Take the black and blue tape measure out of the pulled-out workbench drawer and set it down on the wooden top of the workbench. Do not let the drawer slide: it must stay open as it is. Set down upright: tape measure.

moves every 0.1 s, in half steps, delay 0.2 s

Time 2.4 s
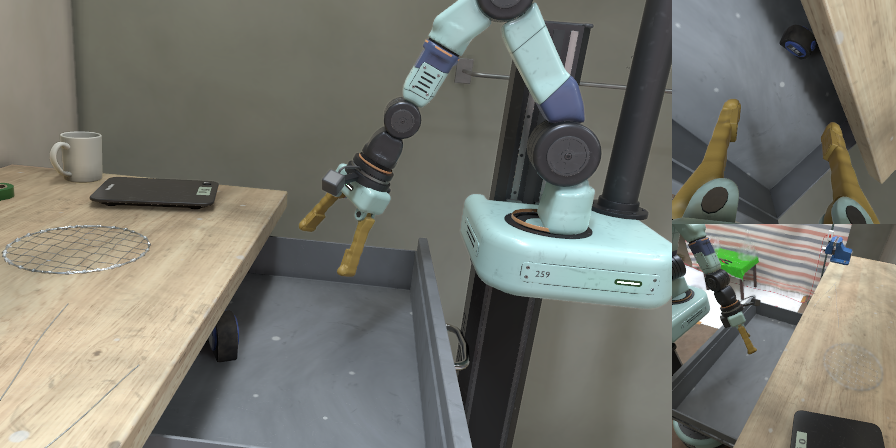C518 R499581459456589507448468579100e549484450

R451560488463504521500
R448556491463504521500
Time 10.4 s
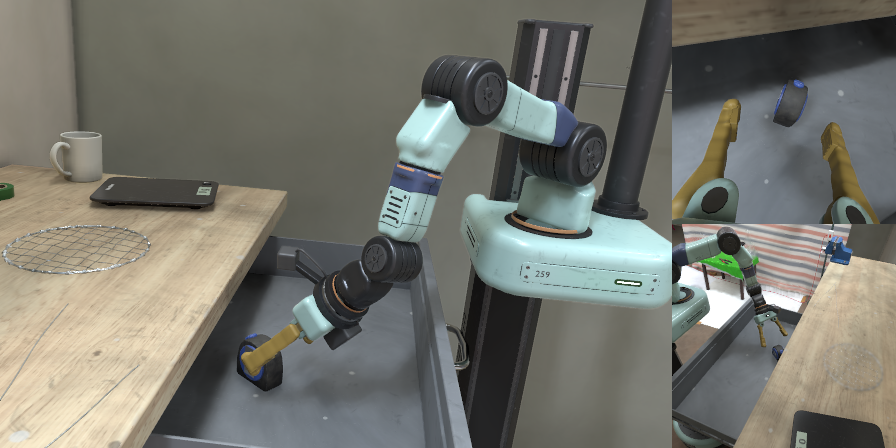C518 R487603425446575538560502580100e536511414

R479528523499510498460
R482524520501504498460
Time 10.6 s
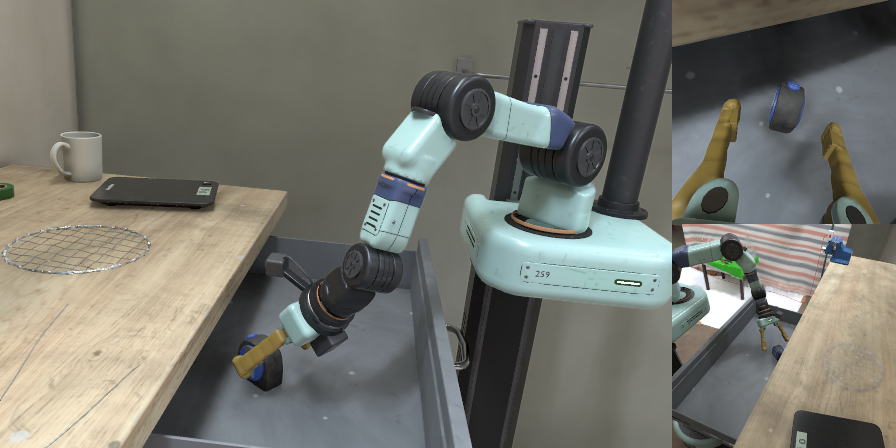C518 R485607429452576543567501574100e533517415

R486518513501502498460
R492508506
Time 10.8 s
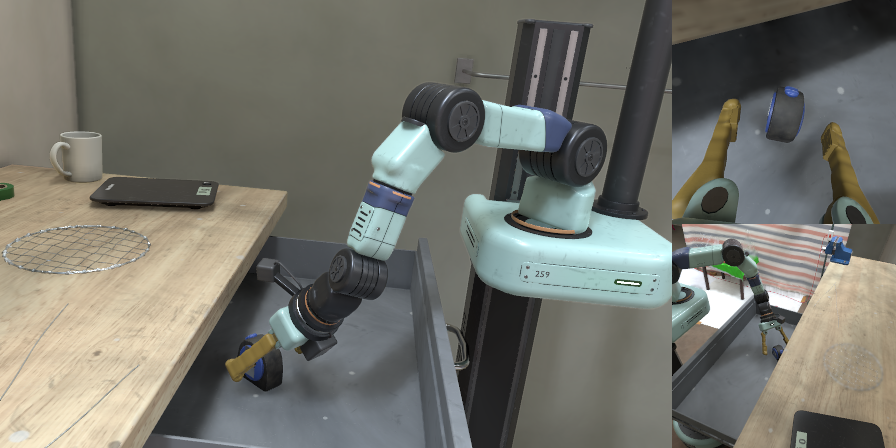C518 R483610431453577544569500573100e531520417

R498502501500500500460
R500500500499500502460
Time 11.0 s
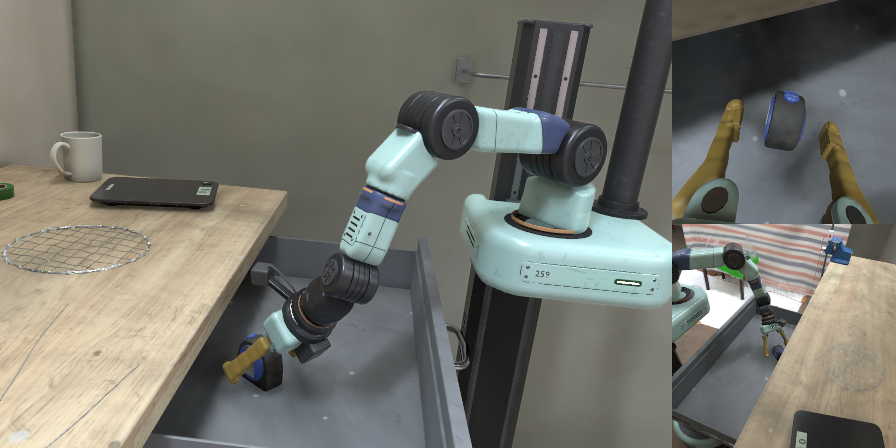C518 R482611432454577545569500572070e531521417

R500500500499500502460
R500500500500500500460
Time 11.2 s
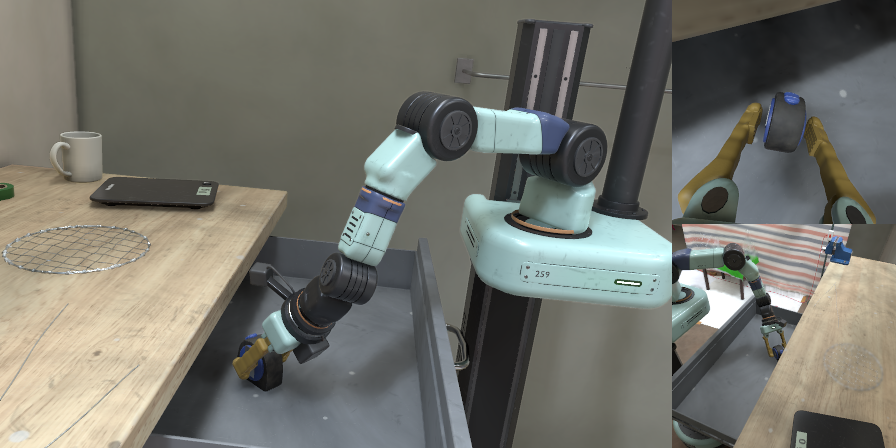C518 R482611432454577544569500572039e531521417

hold
hold
